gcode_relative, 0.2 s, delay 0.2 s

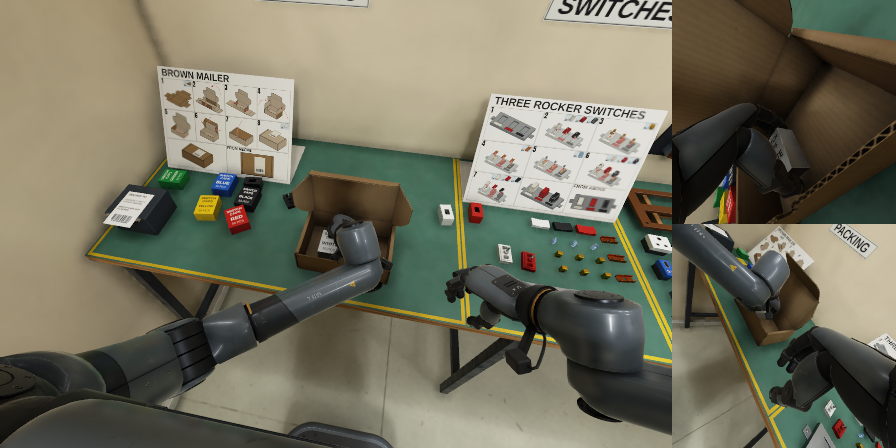R 386 -177 981, 5 6 -100, 83 55 7, 33, tips 17 22 124, 26 71 124, 6 71 125, -15 72 121. L 568 92 845, 0 41 -91, -100 2 1, 75, tips 16 -2 124, 28 -93 125, 6 -95 125, -13 -42 57. Base. Head 10 52. Camera 124 13 1513, 61 11 -79, 17 -98 0

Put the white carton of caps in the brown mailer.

T1 G91 G1 X0.0 Y0.0 Z0.0 A0.0 B0.0 C0.0 S32.6
T2 G91 G1 X-2.5 Y1.1 Z16.1 A0.0 B0.0 C0.0 S75.2
